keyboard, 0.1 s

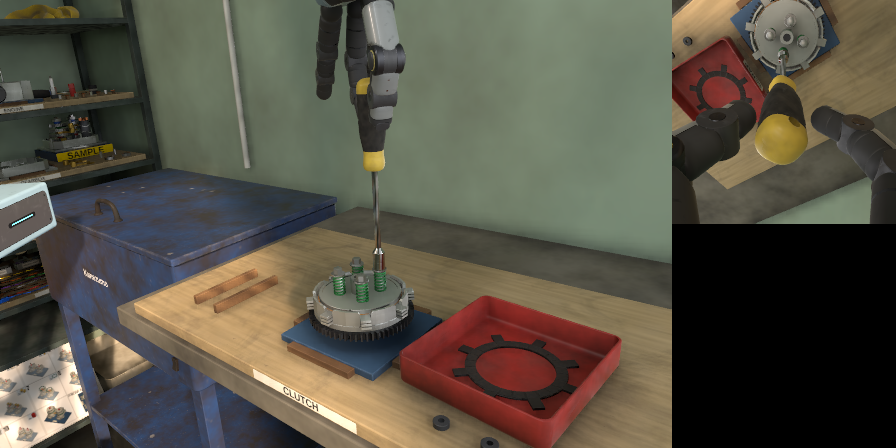R 35 64 594, 0 100 0, -21 0 98, 41, tips 0 -34 175, 30 124 157, 0 31 178, -30 125 157. Camera 371, -2 32 95, 100 7 0

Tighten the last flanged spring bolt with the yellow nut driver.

> q9
